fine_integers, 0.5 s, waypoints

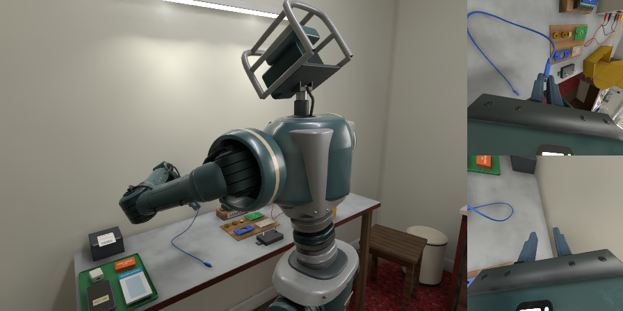R 627 -137 207, 54 50 -68, 84 -24 49, 32. L 498 9 186, -20 -53 -82, -45 -69 56, 8. Base. Camera -310 620 629, 67 -71 -23, -73 -68 -4
62678,-13724,20652,-21253,-19284,-12532,3228,49789,946,18595,24449,-6787,-664,769,0,0,0

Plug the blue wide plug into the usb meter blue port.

53853,-9427,21399,-14002,-22448,-14239,3528,51004,429,19627,22843,-8451,-2319,0,2,0,1
